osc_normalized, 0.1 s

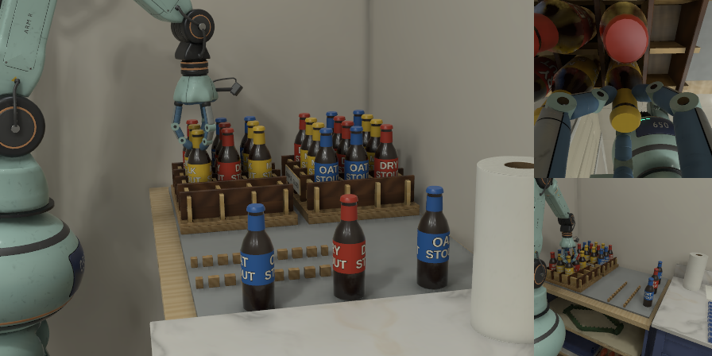R 366 119 175, 0 -2 -100, -51 -86 2, 19, tips 0 -16 145, 16 10 145, -15 9 145. Base. Camera 226 -1505 511, 17 95 -25, 98 -18 -3

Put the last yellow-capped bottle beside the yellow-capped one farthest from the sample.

[0.000, 0.000, -0.007, 0.000, 0.000, 0.000, 1.00, 0.000, -0.135, 0.106, 0.152, 0.087, 0.158, -0.150, 0.089, 0.161, 0.000, 0.000, 0.000]
